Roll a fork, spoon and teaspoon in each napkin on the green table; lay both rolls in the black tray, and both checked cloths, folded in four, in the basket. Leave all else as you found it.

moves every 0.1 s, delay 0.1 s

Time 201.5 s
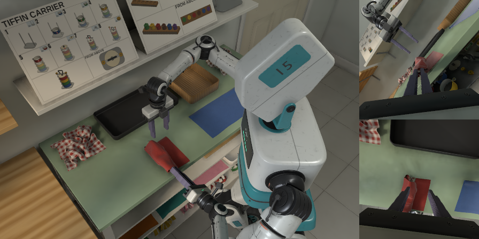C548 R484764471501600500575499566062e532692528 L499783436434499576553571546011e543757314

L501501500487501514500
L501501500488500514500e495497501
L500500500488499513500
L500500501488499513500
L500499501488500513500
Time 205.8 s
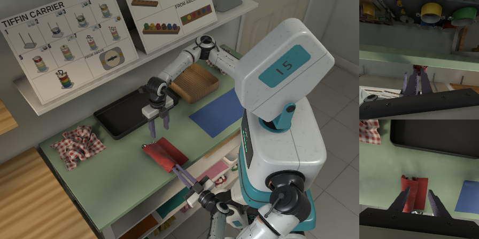C548 R484764471501600500575499566062e532692528 L501783438435500576426522437011e532750320

L500501500488499513500
L500501500488500513500e494496503
L500500500488500513500
L500500500488499513500
L500500500489499513500
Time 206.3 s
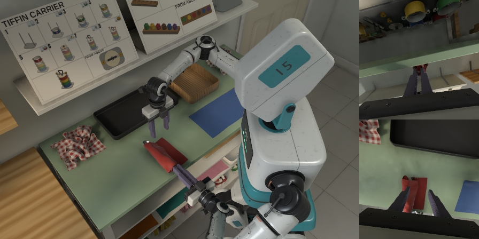C548 R484764471501600500575499566062e532693528 L501783438435500576424489436011e530749321

L500500501489499513500
L500500501488499513500
L501500500488500513500
L501500500489500513500e495496504
L500500501490500512500
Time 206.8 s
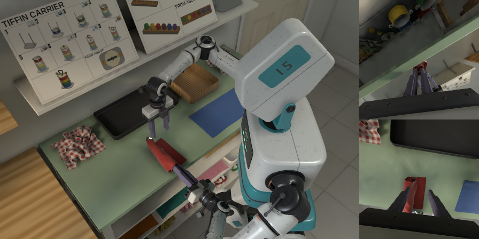C548 R484764471501600500575499566062e532693528 L502783438435500576431457441011e528748323

L500500501492499509500
L500500500494499506500
hold
L500500500499500501500
hold
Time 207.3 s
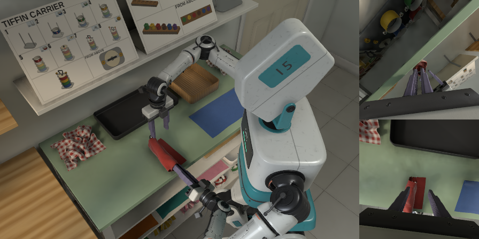C548 R484764471501600500575499566062e532692528 L502783439435500576438443447011e527747324

hold
hold
L500500500498500502500
L500500500496500505500
L500500500493500508500
